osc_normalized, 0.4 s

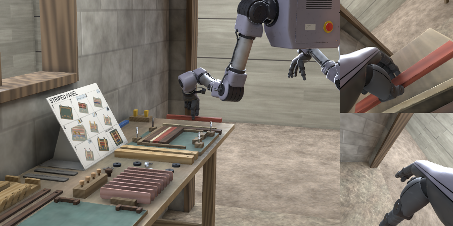R 481 -340 237, 0 0 -100, 100 0 0, 96, tips 15 -12 123, 26 105 124, 5 106 125, -16 106 122, -40 102 103. L 509 252 60, 1 1 -100, -78 62 0, 20, tips 14 -31 124, 22 -66 125, 5 -66 125, -11 -40 60, -27 -38 54. Base. Camera -1779 1346 597, 90 -38 -20, -39 -92 1

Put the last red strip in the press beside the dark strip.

[0.000, 0.000, 0.000, 0.000, 0.000, 0.000, -1.00, 0.000, 0.000, 0.000, 0.000, 0.000, 0.000, 0.000, 0.000, 0.000, 0.000, 0.000, 0.000, 0.000, 0.000, 0.000, -0.368, 0.251, 0.124, 0.016, -0.004, 0.568, 0.90, 0.000, 0.000, 0.000, 0.000, 0.000, 0.000, 0.000, 0.000, 0.000, 0.000, -0.007, -0.016, -0.001, -0.008, -0.014, 0.000, 0.000, 0.000]
